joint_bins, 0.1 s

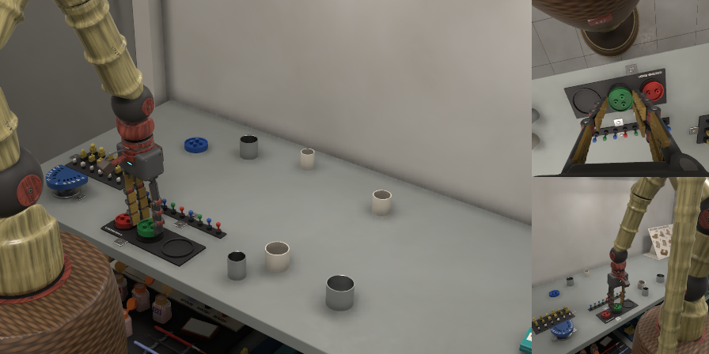R joints -2 -12 49 119 -2 21 15, 379 9 47, 6 -1 -100, 19 98 0, 50. Torso joints 228. Base. Camera -763 -1096 1063, 71 50 -50, 58 -82 0

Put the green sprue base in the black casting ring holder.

128 129 129 128 128 127 128 88 128 128 128 128
